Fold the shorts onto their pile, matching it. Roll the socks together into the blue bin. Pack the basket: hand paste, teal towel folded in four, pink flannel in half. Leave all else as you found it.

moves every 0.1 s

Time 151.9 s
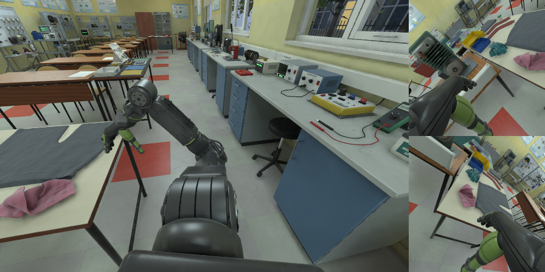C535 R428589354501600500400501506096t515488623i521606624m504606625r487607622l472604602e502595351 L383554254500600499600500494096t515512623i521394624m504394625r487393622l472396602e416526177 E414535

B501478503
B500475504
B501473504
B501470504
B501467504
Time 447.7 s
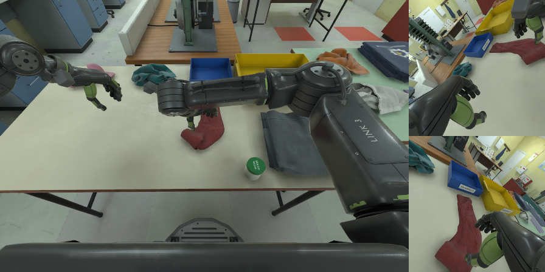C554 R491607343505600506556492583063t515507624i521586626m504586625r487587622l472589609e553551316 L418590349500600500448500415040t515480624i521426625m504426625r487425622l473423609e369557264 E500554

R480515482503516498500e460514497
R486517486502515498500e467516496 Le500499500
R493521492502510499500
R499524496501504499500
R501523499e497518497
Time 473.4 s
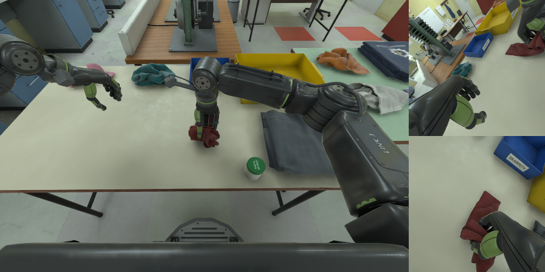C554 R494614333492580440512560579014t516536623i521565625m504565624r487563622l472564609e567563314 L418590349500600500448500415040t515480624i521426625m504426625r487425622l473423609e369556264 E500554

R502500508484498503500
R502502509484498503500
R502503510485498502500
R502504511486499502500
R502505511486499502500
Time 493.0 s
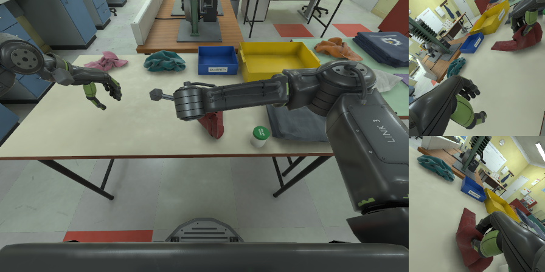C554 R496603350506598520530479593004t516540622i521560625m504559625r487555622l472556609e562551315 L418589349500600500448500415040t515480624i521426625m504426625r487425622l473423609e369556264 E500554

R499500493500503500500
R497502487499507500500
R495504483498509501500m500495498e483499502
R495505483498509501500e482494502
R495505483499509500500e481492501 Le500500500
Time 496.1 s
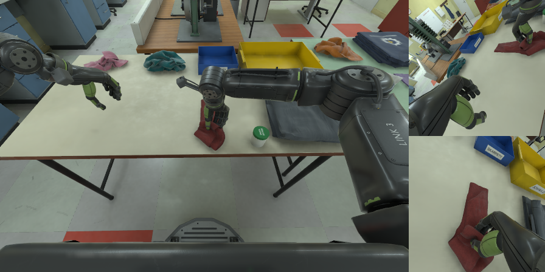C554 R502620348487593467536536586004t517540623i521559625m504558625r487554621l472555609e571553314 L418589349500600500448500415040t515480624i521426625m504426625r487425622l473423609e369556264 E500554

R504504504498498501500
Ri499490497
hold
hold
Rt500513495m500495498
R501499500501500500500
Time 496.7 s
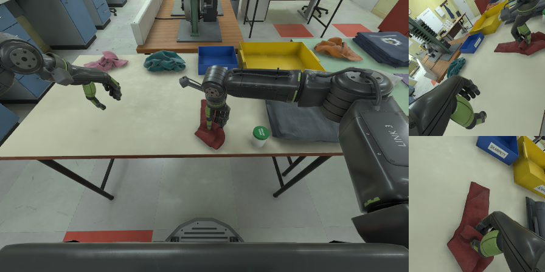C554 R503621349487593465534538586004t516539623i521559625m504558625r487554622l472555609e571554314 L418589349500600500448500415040t515480624i521426625m504426625r487425622l473423609e369556264 E500554

R501499500505500499500t500508497i500493498m500497499r500501500l500502500
R501499500509500497500t499498500i500500499m500502500r500507500l500507500
R502499501510500496500t499491501i500504500m500505500r500509500l501508500
R502500501509500496500t499490501i500505500m500506500r500509500l500508500
R502499501508500497500t499489501i500507500m500507500r500507500l500508500
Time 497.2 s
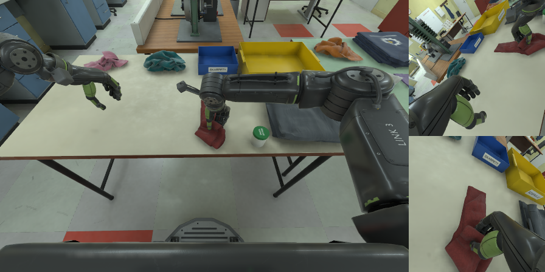C554 R503622350491597478535524591014t515532624i521562625m504562625r487562621l473563609e571553314 L418589349500600500448500415040t515480624i521426625m504426625r487425622l473423609e369556264 E500554

R502499502507500497500r500506500l500507500
R502499502507500497500i500505500m500504500r500505500l500506500
R501499501507500498500t500496500i500505500m500505500r500506500l500506500
R501499501507500498500l500504500
R502499501507500497500t500495500i500504500m500505500r500505500l500504500
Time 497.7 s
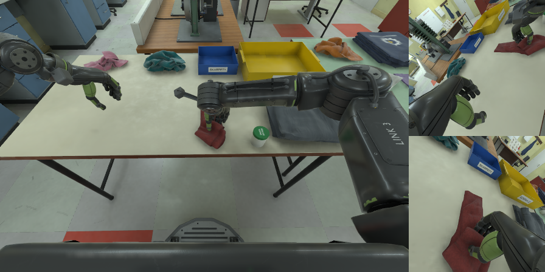C554 R504622352496600491536510593031t515524624i521570625m504570625r487571622l472573609e570552314 L418589349500600500448500415040t515480624i521426625m504426625r487425622l473423609e369556264 E500554

R502498502507500497500i500503500l500503500
R502498502506500498500t500495500i500505500m500505500r500504500l500505500
R502498501506500498500m500503500e496495501
R502497501506500497500t500495500i500505500m500505500r500505500l500505500
R502497501506500497500t500497500l500503500
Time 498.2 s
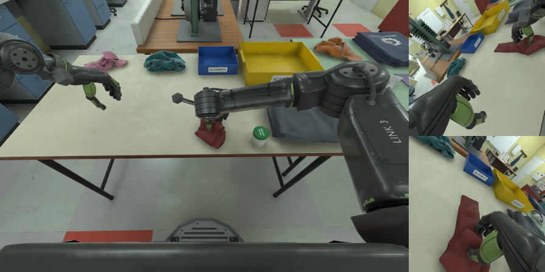C554 R505621354501600503536497593043t515518624i521576625m504576625r487576622l472579609e568550315 L418589349500600500448500415040t515480624i521426625m504426625r487425622l473423609e369556264 E500554

R502497502506501498500t500496500i500504500m500505500r500505500l500504500
R502497502506500498500
R501498501506500498500
R501498500
hold
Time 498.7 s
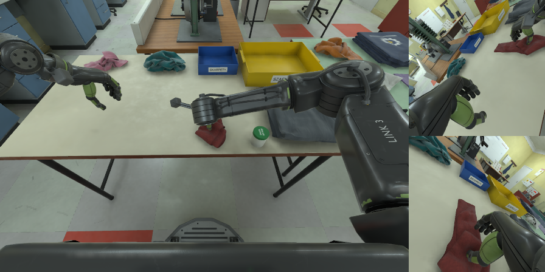C554 R505620355505599513536487592051t514514624i521580625m504581625r487581622l472582609e566550315 L418589349500600500448500415040t515480624i521426625m504426625r487425622l473423609e369556264 E500554

hold
hold
R501490499
R501481499
R501477499500499500500
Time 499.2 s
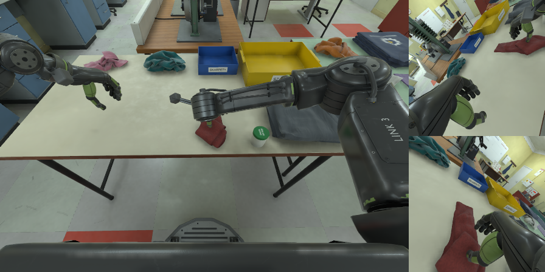C554 R505615355504599513536487592051t515514624i521580625m504581625r487581622l472582609e567548315 L418589349500600500448500415040t515480624i521426625m504426625r487425622l473423609e369556264 E500554

R502477499499498500500
R505476499497495501500e512482496
R510477498495492501500e519483494
R515478497494491501500e524487492
R518480497494491502500e527489490
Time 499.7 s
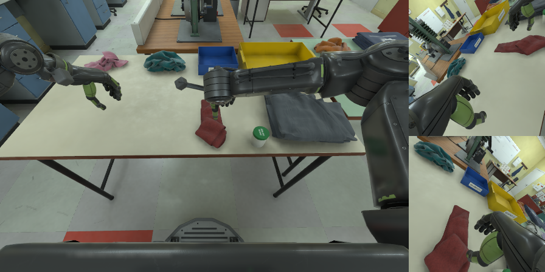C554 R510604354502600505525494597051t515514624i521580625m504581625r487581622l472582609e575541312 L418589349500600500448500415040t515480624i521426625m504426625r487425622l473423609e369556264 E500554

R520483497495491502500
R519486497496492501500
R512491498
hold
R501499499
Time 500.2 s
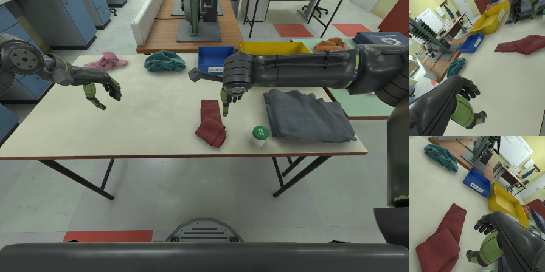C554 R516599354501600501516499599051t515514624i521580625m504581625r487581622l472582609e585538308 L418589349500600500448500415040t515480624i521426625m504426625r487425622l473423609e369556264 E500554

hold
R501500499t500506500i500494500m500494500r500494500l500494500
R498503500498503501500i500489500m500489500r500489500l500489500
R495507502497507501500t500506500i500493500l500495500
R493510502497509501500t500504500i500495500m500495500r500495500l500495500
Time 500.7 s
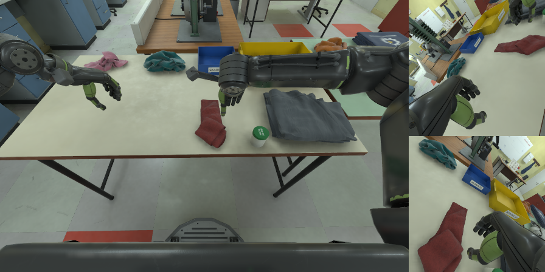C554 R514601354500600498523502597036t515520624i521571625m504571625r487571622l472575609e583539309 L418589349500600500448500415040t515480624i521426625m504426625r487425622l473423609e369556264 E500554

R492510502497510502500t500504500i500498500m500498500r500498500
R493511502497511502500t500504500
R494512502496511502500t500502500
R494513501496511502500t501507498i500496499m500497499
R495514501496512501500t500501500i501500500m500499500
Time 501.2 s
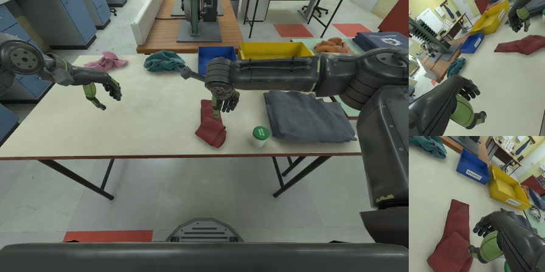C554 R510608355495599491542510590027t515526624i521568625m504569625r487570622l472572609e575544312 L418589349500600500448500415040t515480624i521426625m504426625r487425622l473423609e369556264 E500554

R496515501496512501500i500501500e484507505
R497515500497511502500
R498515499498506501500m500501500
R499515499499502500500
R499514499
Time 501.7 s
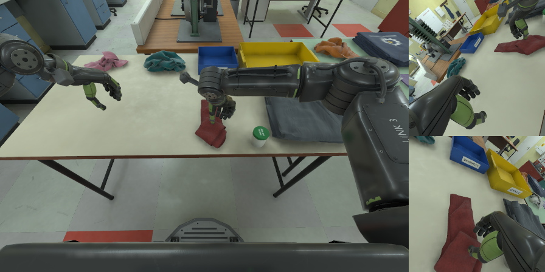C554 R508617355493599487553515584030t515524624i521570625m504569625r487570622l472572609e569548314 L418589349500600500448500415040t515480624i521426625m504426625r487425622l473423609e369556264 E500554

R499514498
R499514498
R500513498
hold
R501502499
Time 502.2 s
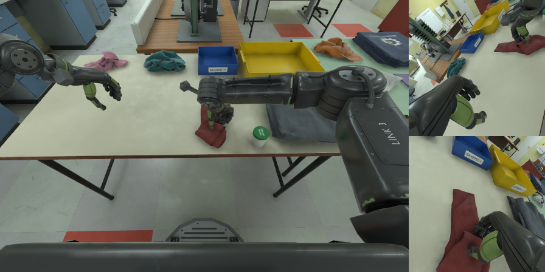C554 R507623355493599488553515584030t515524624i521570625m504569625r487570622l472572609e568553314 L418589349500600500448500415040t515480624i521426625m504426625r487425622l473423609e369556264 E500554

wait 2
R501499499
Rt500501500r500497500l500496500
R501498498501500500500t500506499i500498500m500499500r500495500l500495500
R500498497502500499500t500504500i500496500m500496500r500496500
R499498497503500499500
R499498497t500502500i500499500m500499500r500498500l500498500
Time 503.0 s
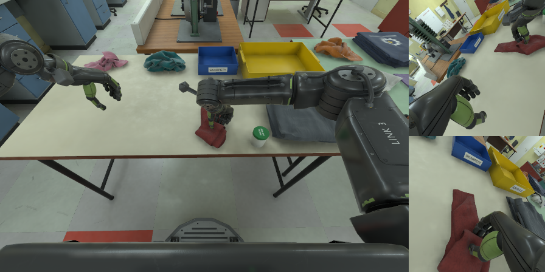C554 R507623354493599490553512584024t515528624i521566625m504566625r487565622l472568609e568552314 L418589349500600500448500415040t515480624i521426625m504426625r487425622l473423609e369556264 E500554

R499498497502500499500t501510498i500496499m500498499r500497500l500497500
R499499497t501516496i500493498m500497499r500497500l500497500
R499499497502500499500t501516495i500492498m501496499
R500499497502500499500m501496499r500498500l500498500
R500499497502500499500i500496499r500497500l500497500
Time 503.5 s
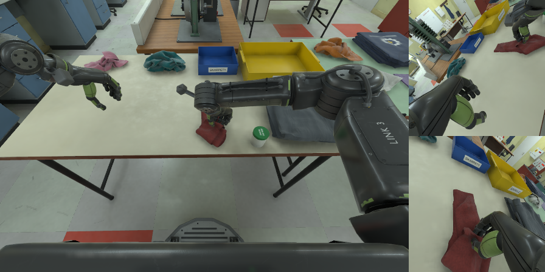C554 R506623353495600493553508584005t516541621i521561624m504563624r487562622l472564609e567552315 L418589349500600500448500415040t515480624i521426625m504426625r487425622l473423609e369556264 E500554

R499499497501500499500t501506498
R499499497
Ri500495499m500498500
R501499499m500497500
Rr500499500
Rt501507498i499495499r500498500l500499500
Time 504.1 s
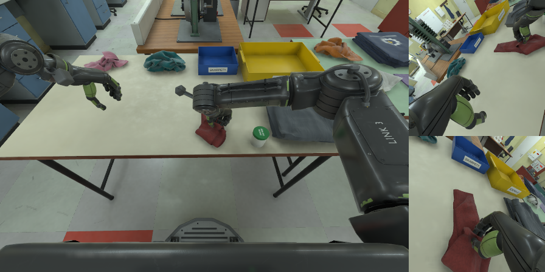C554 R506623353496600494553507584004t516541621i521560624m505561624r487559622l472561609e566552315 L418589349500600500448500415040t515480624i521426625m504426625r487425622l473423609e369556264 E500554

R501499499m500497499
Ri499494498l500498500
Rt501508497m500497499r500498500
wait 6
R500492497502500499500e497493501
R498485495504501498500e494489501
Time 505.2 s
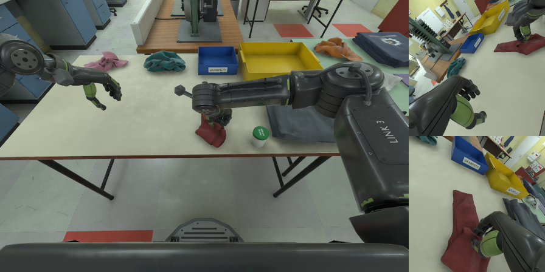C554 R506621352497600496553505584004t516541622i520560624m504560624r487557622l472559609e566551315 L418589349500600500448500415040t515480624i521426625m504426625r487425622l473423609e369556264 E500554

R496484493504502497500
R496488492504501497500
R495491491
R494494489
R492496486
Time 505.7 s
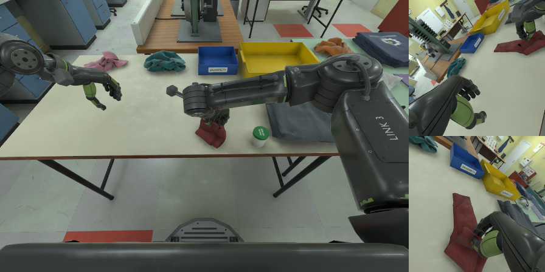C554 R503616348500600501555499584003t516541622i520560624m504560624r487557622l472559609e563548315 L418589349500600500448500415040t515480624i521426625m504426625r487425622l473423609e369556264 E500554

R491497485
R489498483
R489498482
R489499482
R490499484e488499501
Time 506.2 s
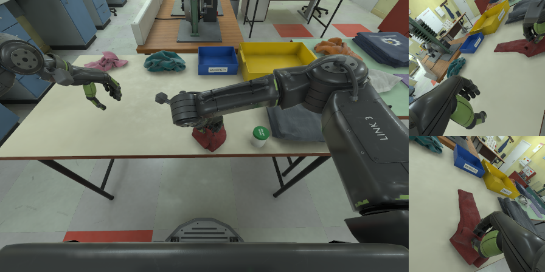C554 R497615339500600501555499584003t516541622i520560624m504560624r487557622l472559609e558549316 L418589349500600500448500415040t515480624i521426625m504426625r487425622l473423609e369556264 E500554

R495499490 Le500501500
hold
hold
hold
hold
hold
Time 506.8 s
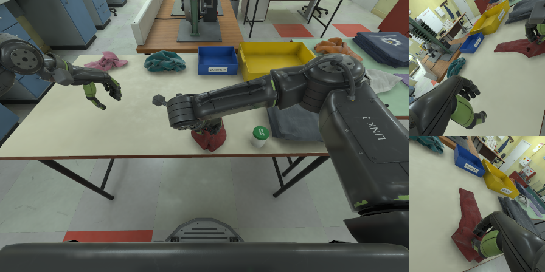C554 R496615337500600501555499584003t516541622i520560624m504560624r487557622l472559609e556548316 L418589349500600500448500415040t515480624i521426625m504426625r487425622l473423609e369556264 E500554

R502501501495500503500
R503504503491499506500
R505507505488498508500
R506507506488497509500
R506507507488497508500
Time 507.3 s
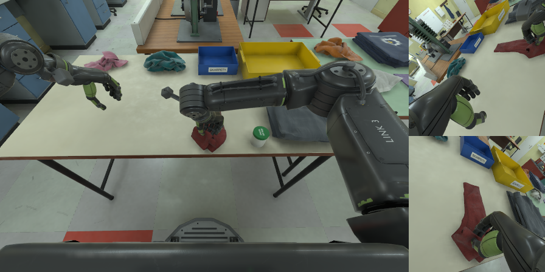C554 R497618339490598484551519584004t516541622i520560624m504560624r487557622l472559609e564551315 L418589349500600500448500415040t515480624i521426625m504426625r487425622l473423609e369556264 E500554

R506507507489498507500
R506507507490498506500e510505498
R506506507492498505500
R505503504495499503500t501509497
hold
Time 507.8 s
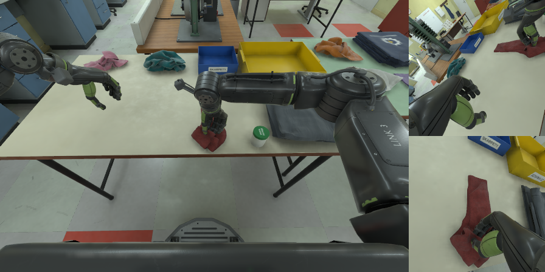C554 R499621342482593467546538580004t516541622i520560624m504560624r487557622l472559609e569554314 L418589349500600500448500415040t515480624i521426625m504426625r487425622l473423609e369556264 E500554

hold
Ri500494499l500499500
R501499499501500500500
R501499500506499497500t500504498i500496499m500499500r500501500l500501500
R501500500511499495500t500494501i500502500m500503501r500506500l500507500
